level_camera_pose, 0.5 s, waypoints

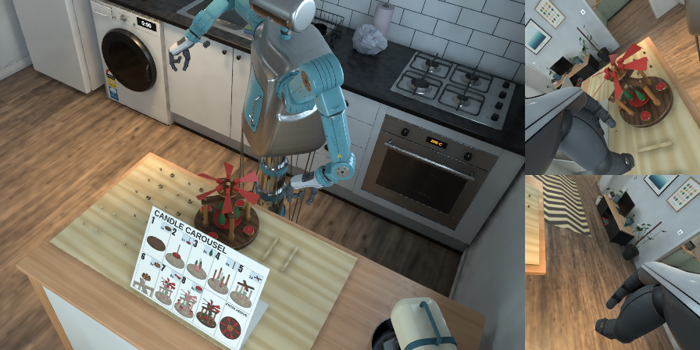R -267 1063 1678, 0 100 1, -98 1 -22, 10, tips 15 29 125, 15 65 125, 7 44 74. L 202 1084 985, 0 100 0, 99 0 -14, 29, tips 15 -16 124, 15 -77 125, 6 -44 74. Base. Camera 2264, 5 70 71, 100 -8 0
R433766669500600501402501478010t500500500i500500500m500500500 L550771496500600500599500486029t500500500i500500500m500500500 B500500500

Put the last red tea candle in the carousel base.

done
